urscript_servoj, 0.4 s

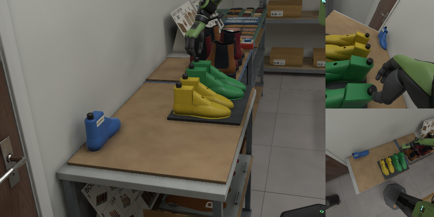R joints -52 106 76 31 84, 436 -528 198, 0 0 -100, 89 46 0, 30, tips 15 24 124, 24 69 125, 6 70 125, -10 40 66. Torso joints 858. Base. Camera 1020 1228 746, -21 -89 -41, -97 25 -7
servoj([-0.8994, 1.8534, 1.3291, 0.5330, 1.4669])
rq_move(175)
set_thumb([0.015, 0.024, 0.124])
set_index([0.024, 0.069, 0.125])
set_middle([0.006, 0.070, 0.125])
set_ring([-0.010, 0.040, 0.066])
set_torso([0.858])
set_base([0.000, 0.000, 0.0000])

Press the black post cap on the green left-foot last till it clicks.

servoj([-0.8936, 1.8555, 1.3162, 0.5593, 1.4718])
rq_move(174)
set_thumb([0.015, 0.024, 0.125])
set_ring([-0.010, 0.040, 0.065])
set_torso([0.906])
set_base([0.000, 0.000, 0.0004])
